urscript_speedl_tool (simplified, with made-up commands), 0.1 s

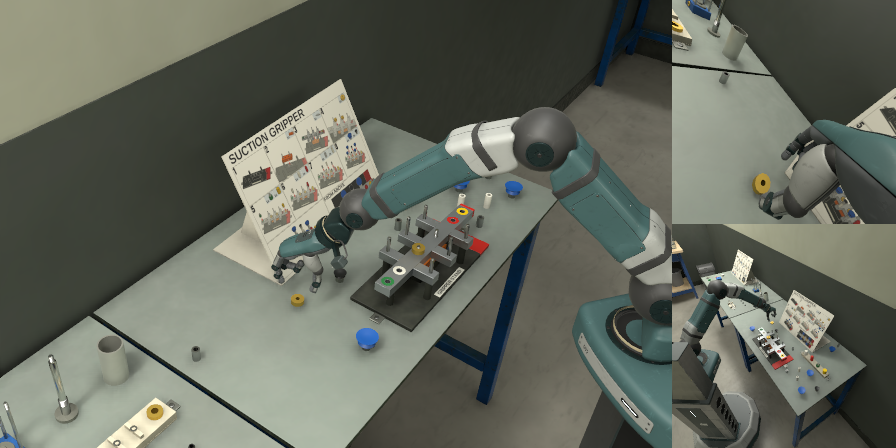R -29 1026 1104, 0 100 0, -94 0 33, 35, tips 15 12 124, 15 81 125, 7 43 74. Base. Camera 1906, 3 62 78, 100 -5 0

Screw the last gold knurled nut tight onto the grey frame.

speedl(in_tool([-0.004, -0.006, 0.074, 0.00, 0.00, 0.00]), a=5)
rq_move(185)
set_thumb([0.000, 0.000, 0.000])
set_index([0.000, 0.000, 0.000])
set_middle([0.000, 0.000, 0.000])
set_base([0.000, 0.000, 0.00])
